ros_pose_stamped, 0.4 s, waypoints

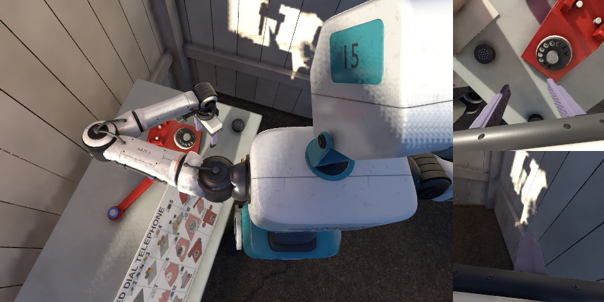R 509 -454 116, 75 45 -49, 61 -75 25, 0. L 305 295 126, -5 7 -100, 80 61 1, 78. Base. Camera -117 214 1058, 36 0 -93, -2 -100 -1
right_pose: {position: {x: 0.5092, y: -0.4535, z: 0.1155}, orientation: {x: -0.790, y: -0.346, z: -0.502, w: 0.063}}
right_gripper: {position: 0.0000}
left_pose: {position: {x: 0.3050, y: 0.2954, z: 0.1263}, orientation: {x: -0.444, y: -0.895, z: -0.021, w: 0.036}}
left_gripper: {position: 0.0779}
base: {forward: 0.0000, left: 0.0000, turn_left: 0.000}

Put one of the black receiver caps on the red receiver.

right_pose: {position: {x: 0.5091, y: -0.4536, z: 0.1153}, orientation: {x: -0.789, y: -0.346, z: -0.503, w: 0.064}}
right_gripper: {position: 0.0002}
left_pose: {position: {x: 0.3790, y: 0.1981, z: 0.1200}, orientation: {x: -0.434, y: -0.901, z: -0.007, w: 0.009}}
base: {forward: -0.0001, left: 0.0000, turn_left: 0.000}
